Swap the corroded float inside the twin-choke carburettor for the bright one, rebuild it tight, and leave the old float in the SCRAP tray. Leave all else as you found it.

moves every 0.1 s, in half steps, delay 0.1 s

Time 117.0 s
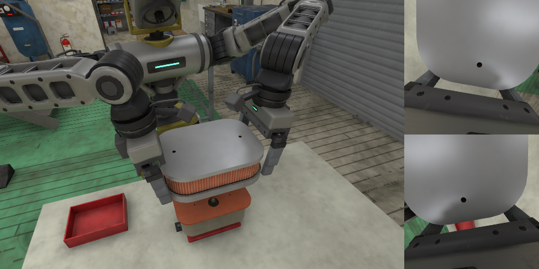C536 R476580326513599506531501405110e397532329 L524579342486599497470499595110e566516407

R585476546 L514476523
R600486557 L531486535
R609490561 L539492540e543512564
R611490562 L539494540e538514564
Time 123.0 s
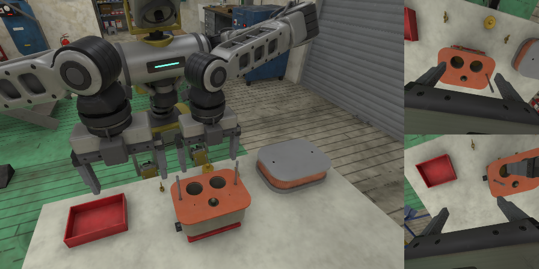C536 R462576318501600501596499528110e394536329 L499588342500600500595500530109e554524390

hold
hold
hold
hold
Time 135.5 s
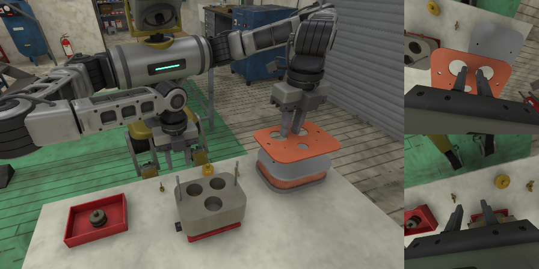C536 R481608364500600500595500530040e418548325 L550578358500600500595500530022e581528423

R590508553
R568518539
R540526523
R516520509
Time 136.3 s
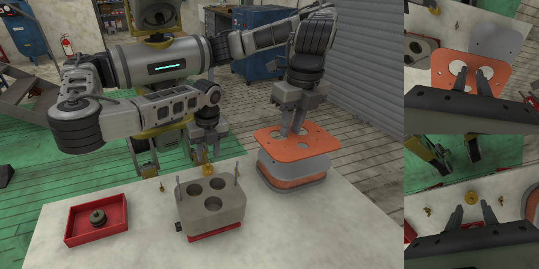C536 R500613375500600500595500530040e443551331 L550578358500600500595500530022e581527423

R498532499
R498534499
R500526500
R500520500
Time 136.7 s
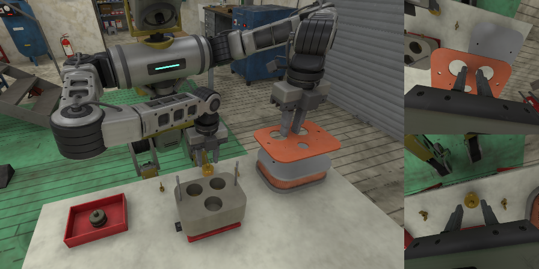C536 R499618375500600500595500530040e443554331 L550578358500600500595500530022e581527423

R500518500
hold
hold
R500500500
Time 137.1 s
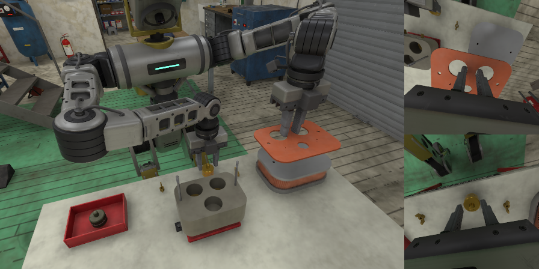C536 R499621375500600500595500530040e443556331 L550578358500600500595500530022e581527423

hold
R500500500500500500460
hold
hold
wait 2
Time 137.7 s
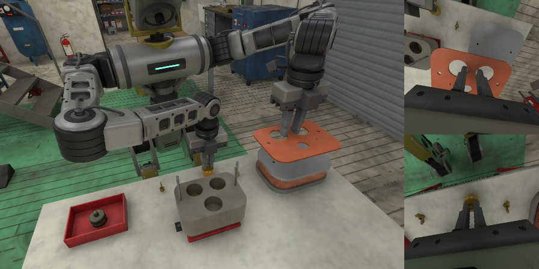C536 R499621375500600500595500530011e443556331 L550578358500600500595500530022e581527423

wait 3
R500496500
R500478500
R499454497
R500428489
R501412481
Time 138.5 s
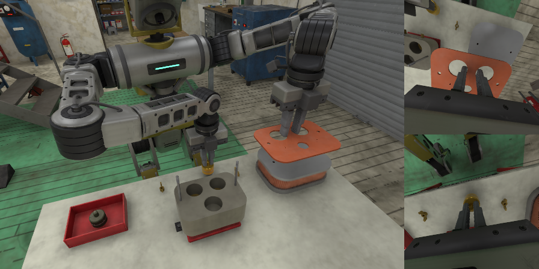C536 R499616374500600500595500530011e442553330 L550578358500600500595500530022e581527423

R500404474
R501406468
R502424449
R504446428
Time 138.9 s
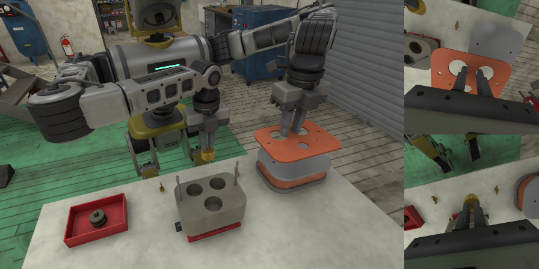C536 R499596369500600500595500530011e439543330 L550578358500600500595500530022e581527423

R505470411
R506490403
R506500398
R506502398
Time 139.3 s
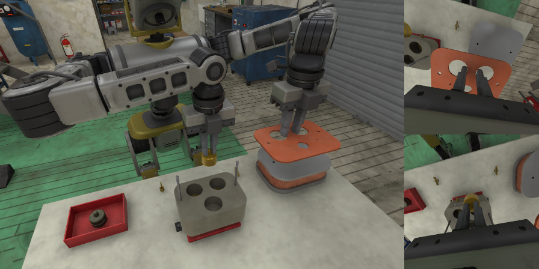C536 R500589351500600501595500530011e432541328 L550578358500600500595500530022e581527423

R505502405
R503506415
R502518442
R502526470
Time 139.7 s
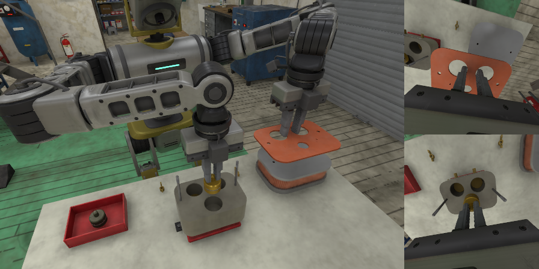C536 R502589330500600501595500530011e430542327 L550578358500600500595500530022e581527423

R502520490
hold
hold
hold
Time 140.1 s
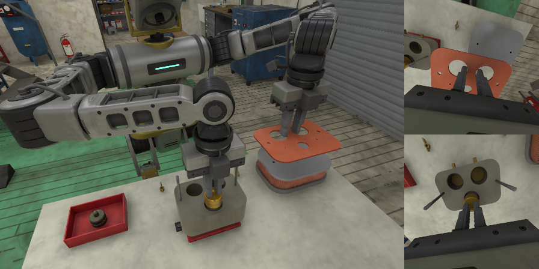C536 R502593326500600500595500530011e430544327 L550578358500600500595500530022e581527423

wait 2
R500502500
R499506502
R499510502
R500512500
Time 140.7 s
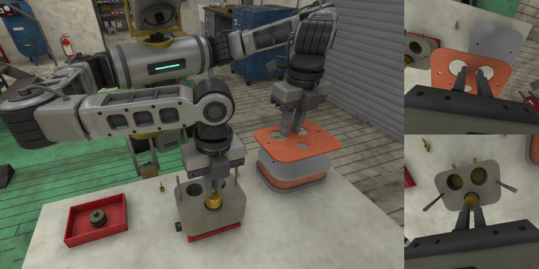C536 R502594327500600500595500530011e430545327 L550578358500600500595500530022e581527423

R500512500
R500510500
R500510500
R500512500
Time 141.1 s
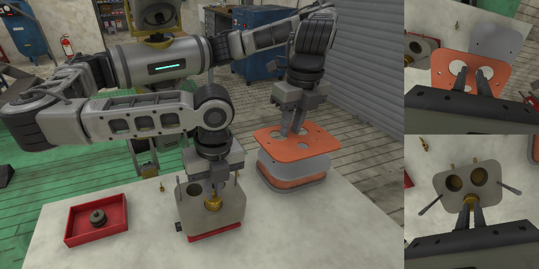C536 R502596327500600500595500530011e430546327 L550578358500600500595500530022e581527423

R500512500
R500510500
R500510500
R500512500
